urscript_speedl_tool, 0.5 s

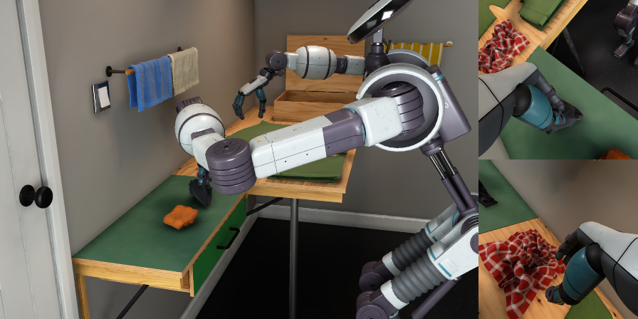R 42 510 2198, 1 100 0, -99 1 -16, 60, tips 21 17 153, 30 98 154, 6 98 154. L -132 622 1691, -21 94 -29, -53 -35 -77, 0, tips 20 -46 154, 30 -65 155, 4 -60 153. Base. Camera 1491, -1 31 95, 100 2 0

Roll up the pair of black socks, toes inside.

speedl(in_tool([0.000, 0.000, 0.000, 0.00, 0.00, 0.00]), a=5) # right
rq_move(126) # right
set_thumb([0.000, 0.000, 0.000]) # right
set_index([0.000, 0.000, 0.000]) # right
set_middle([0.000, 0.000, 0.000]) # right
speedl(in_tool([0.001, -0.001, -0.001, -0.02, 0.00, -0.01]), a=5) # left
rq_move(255) # left
set_thumb([0.000, 0.000, 0.000]) # left
set_index([0.000, 0.000, 0.000]) # left
set_middle([0.000, 0.000, 0.000]) # left
set_base([0.000, 0.000, 0.000])
